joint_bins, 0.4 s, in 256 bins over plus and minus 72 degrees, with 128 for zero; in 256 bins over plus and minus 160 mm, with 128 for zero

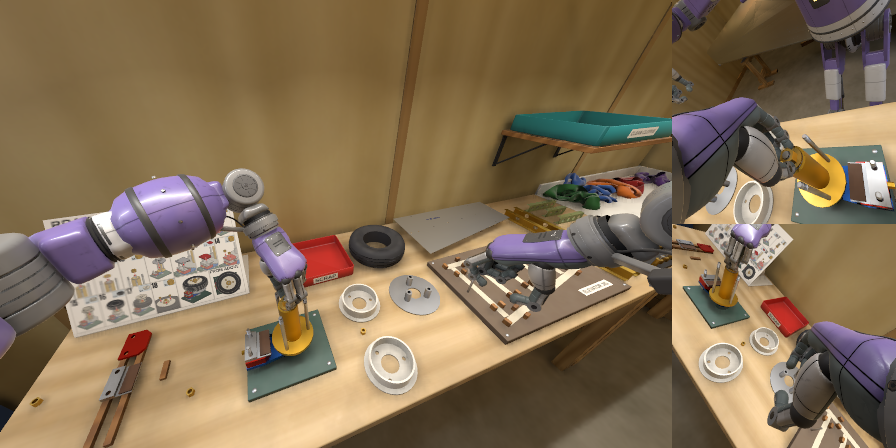R joints 92 84 -63 122 98 -61 -8, 420 -264 1067, 0 0 -100, 70 71 0, 20, tips 17 23 106, 17 71 107, 6 43 74, -10 40 66. L joints 102 39 -80 85 119 -88 -84, 460 108 1004, 1 -1 -100, 63 77 -1, 11, tips 15 -36 123, 24 -65 125, 6 -58 124, -10 -42 57. Torso joints 464. Base. Head 1 33. Camera 161 1 1372, 84 2 -54, 2 -100 0

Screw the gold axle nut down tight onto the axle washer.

128 128 128 128 128 128 128 53 128 128 128 128 128 128 128 128 128 128 128 128 128 128 128 128 128 128 128 40 127 139 131 129 120 130 127 125 129 128 128 128 128 128 128 128 128 128
